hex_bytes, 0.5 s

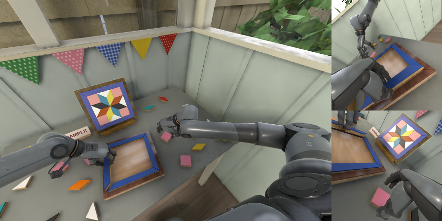R 3 579 419, 0 100 0, -83 0 56, 66, tips 17 6 124, 27 88 125, 6 88 125, -13 40 66. L -268 559 245, 0 100 0, -93 0 -37, 20, tips 16 -28 124, 25 -64 125, 6 -65 124, -13 -41 61. Base. Camera 624, 0 69 72, 100 0 0

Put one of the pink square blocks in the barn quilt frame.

8008008008008008004FE8008008008008008008008008008008008008077C38CB7D87F17D5F11800800800800800800800800800800800800800800800
